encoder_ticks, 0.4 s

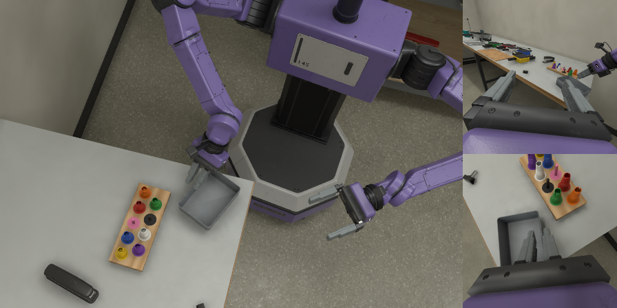R joints 140 37 33 120 -89 -61 -66, 546 -222 83, 55 -16 -82, -28 -96 0, 18. L joints 106 72 61 124 113 -13 -22, 551 126 175, 68 -73 -7, -73 -68 -5, 94. Torso joints 645. Camera 1102 -16 1530, -42 -9 -90, -35 93 7
3638,2465,2424,3413,1030,1353,1294,18,3251,2862,2737,3459,3332,1895,1797,94,645

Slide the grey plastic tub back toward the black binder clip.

3633,2465,2422,3413,1023,1357,1298,18,3251,2862,2737,3459,3332,1895,1797,94,645
